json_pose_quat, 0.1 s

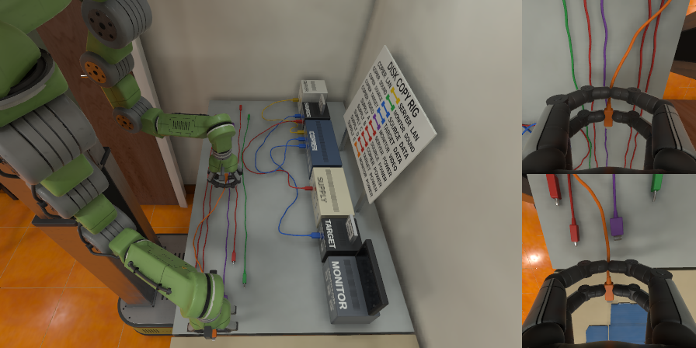R 301 -343 854, 0 3 -100, 100 2 0, 0, tips 19 -7 131, 18 6 131, -18 12 129, -18 -12 130. L 299 102 858, 0 -3 -100, -100 0 0, 0, tips 18 7 131, 18 -5 130, -18 -12 130, -18 12 129. Base. Camera 397 -523 1677, 2 63 -77, 100 -1 2
{"right": {"position": [0.301, -0.343, 0.854], "rotation": [0.010, -0.701, -0.713, -0.013], "gripper": 0.000, "thumb": [0.019, -0.007, 0.131], "index": [0.018, 0.006, 0.131], "middle": [-0.018, 0.012, 0.129], "ring": [-0.018, -0.012, 0.130]}, "left": {"position": [0.299, 0.102, 0.858], "rotation": [0.007, 0.707, -0.707, 0.011], "gripper": 0.000, "thumb": [0.018, 0.007, 0.131], "index": [0.018, -0.005, 0.130], "middle": [-0.018, -0.012, 0.130], "ring": [-0.018, 0.012, 0.129]}, "base": [0.000, 0.000, 0.000]}

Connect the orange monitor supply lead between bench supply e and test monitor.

{"right": {"position": [0.301, -0.340, 0.855], "rotation": [0.008, -0.702, -0.713, -0.012], "thumb": [0.019, 0.009, 0.118], "index": [0.018, -0.018, 0.111], "middle": [-0.018, -0.011, 0.114], "ring": [-0.018, 0.011, 0.114]}, "left": {"position": [0.299, 0.105, 0.858], "rotation": [0.009, 0.707, -0.707, 0.013], "thumb": [0.018, -0.008, 0.118], "index": [0.018, 0.019, 0.111], "middle": [-0.018, 0.010, 0.114], "ring": [-0.018, -0.011, 0.114]}, "base": [0.000, -0.001, 0.000]}
